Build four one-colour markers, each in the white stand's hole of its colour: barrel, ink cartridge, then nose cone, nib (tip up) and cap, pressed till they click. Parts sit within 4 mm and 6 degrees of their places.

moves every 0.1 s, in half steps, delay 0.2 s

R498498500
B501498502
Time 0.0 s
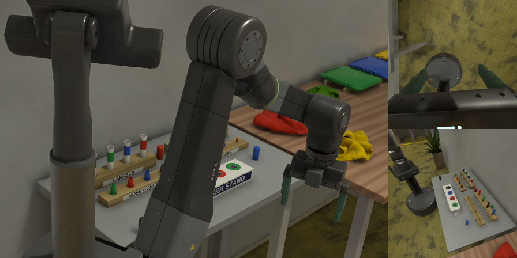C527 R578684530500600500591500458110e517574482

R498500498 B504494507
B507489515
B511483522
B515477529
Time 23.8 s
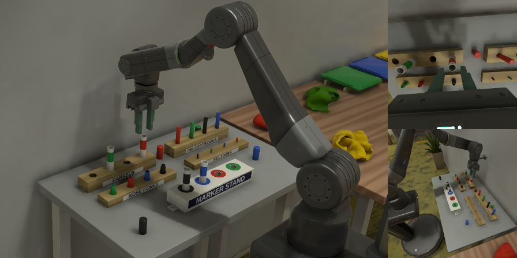C527 R476708661500600500569500573034e529602602

R500540500
R502534498
R502522498
R502510498
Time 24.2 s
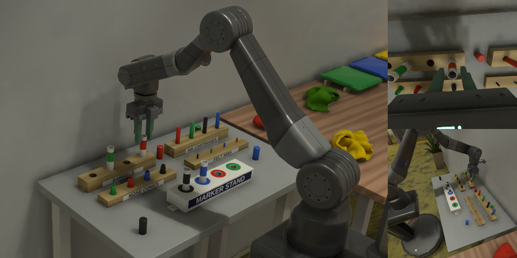C527 R476717661500600500569500573034e526605603

hold
hold
R502498498500500500483
hold
hold
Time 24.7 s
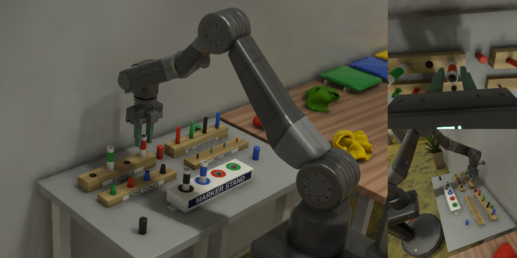C527 R476719661500600500569500573034e525607604

hold
hold
hold
R502482500500500500496
R502464500
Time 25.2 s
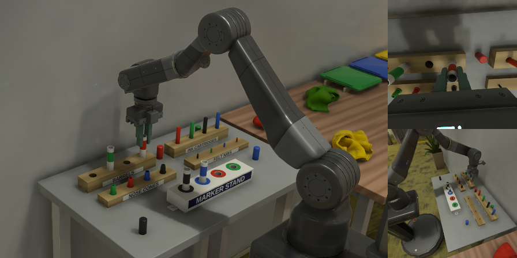C527 R476719661500600500569500573020e525607604

R511440495
R526428489
R559444479
R586472471
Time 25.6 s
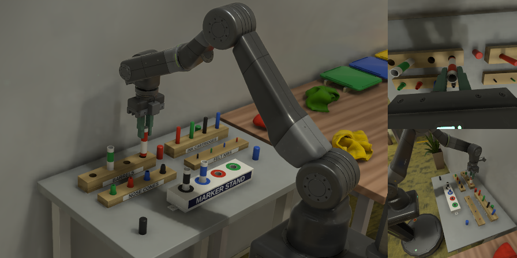C527 R477710660500600500569500573020e528603602

R599490467
R601500465
R601504465
R601504465
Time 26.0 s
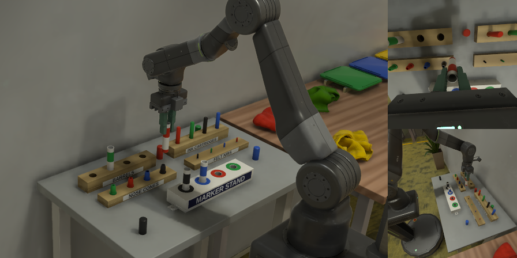C527 R496704654500600500569500573020e540591597

R601504465
R599504467
R591506467
R578508472
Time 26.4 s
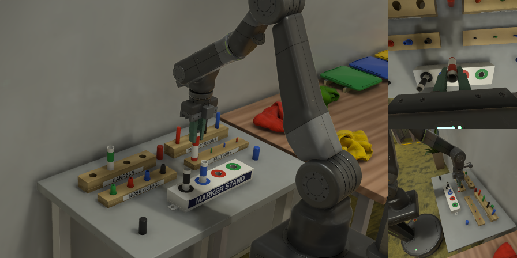C527 R519706647500600500569500573020e552583592

R557512479
R534512488
R515506494
hold
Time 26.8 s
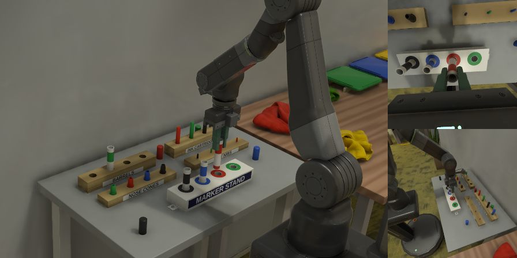C527 R534708641500600500569500573020e560579588

hold
R500500500
hold
R500508498
R500514498
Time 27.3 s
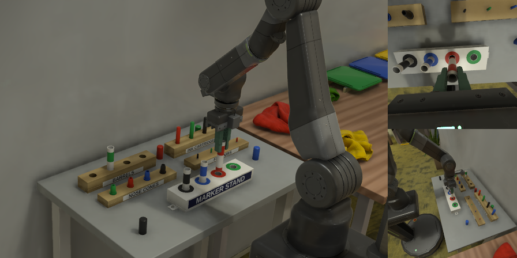C527 R535709641500600500569500573020e561578589

R502516498
R502514498
R502518498
R500524498
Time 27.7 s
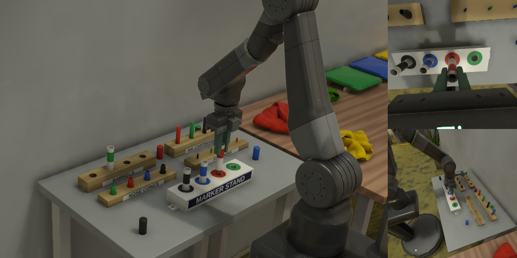C527 R535712641500600500569500573020e559580590

R500528498
R500528500
R502522500
R502512498500500502514
